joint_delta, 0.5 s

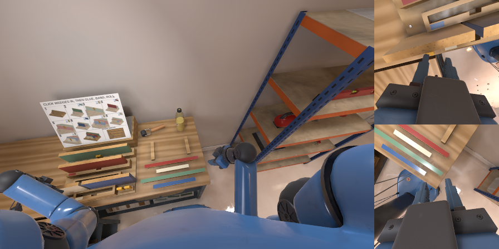R joints 9 -19 143 21 -107 -45, 346 -180 254, 30 30 -90, 71 -71 0, 36. L joints 58 19 87 1 -106 -82, 330 611 163, 1 0 -100, -42 -91 0, 32. Torso joints 814. Base. Camera 102 -11 918, 58 -9 -81, -15 -99 0

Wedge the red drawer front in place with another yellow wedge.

R501500500500500499500 L544510371497615716500 B500500500
